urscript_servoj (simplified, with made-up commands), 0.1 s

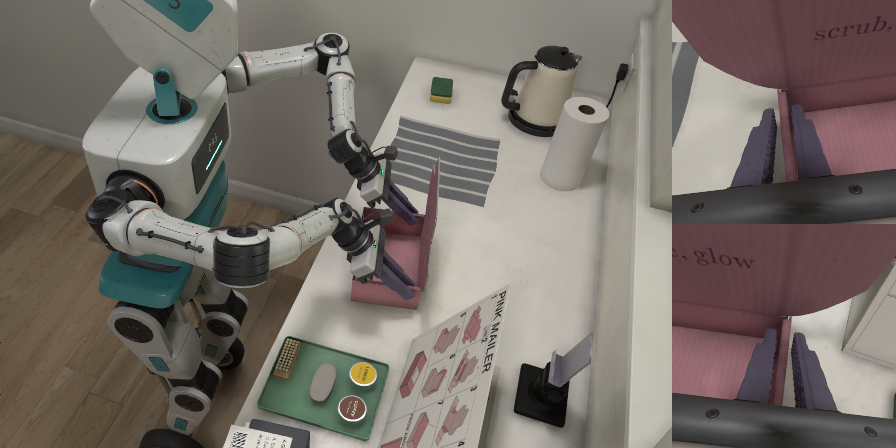R joints 110 23 -122 104 56 -57 93, 598 -81 66, 66 5 -75, 8 -100 1, 18. L joints 93 37 -101 112 46 -76 89, 577 145 66, 67 6 -74, 8 -100 -1, 18. Torso joints 391. Base. Camera 586 -985 1179, -12 68 -72, 98 21 4
right: servoj([1.9177, 0.3960, -2.1270, 1.8148, 0.9737, -0.9892, 1.6313])
right: rq_move(219)
left: servoj([1.6199, 0.6387, -1.7688, 1.9545, 0.7948, -1.3326, 1.5549])
left: rq_move(219)
set_torso([0.391])
set_base([0.000, 0.000, 0.0000])

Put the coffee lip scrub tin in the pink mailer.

right: servoj([1.9782, 0.3892, -2.0689, 1.7055, 1.3348, -1.0139, 1.3453])
left: servoj([1.6820, 0.6246, -1.6905, 1.8616, 1.0754, -1.3705, 1.4012])
